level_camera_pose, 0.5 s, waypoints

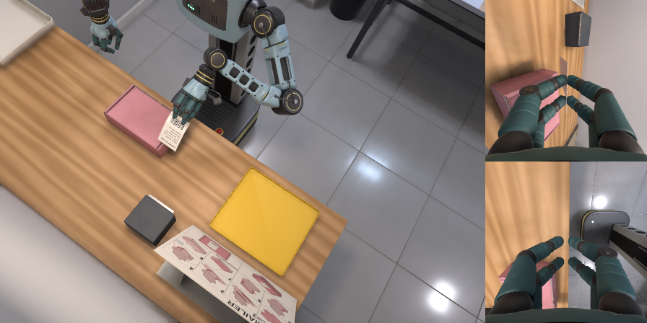R -374 1072 882, 0 100 0, 56 0 83, 5, tips 19 -11 132, 19 11 131, -19 11 131, -19 -11 131. L -99 1037 579, -47 56 -68, -32 -83 -46, 0, tips 18 7 131, 19 -5 131, -19 -6 131, -19 7 131. Base. Camera 1215, 9 92 38, 99 -10 0
R406768471500600500556500583005t500500500i500500500m500500500r500500500 L475759395453556432468417454000t500500500i500500500m500500500r500500500 B500500500

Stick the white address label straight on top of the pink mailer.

R407769454500600500556500583006 L465761402450550429471413460000t500497499i500505498m500505498r500495498
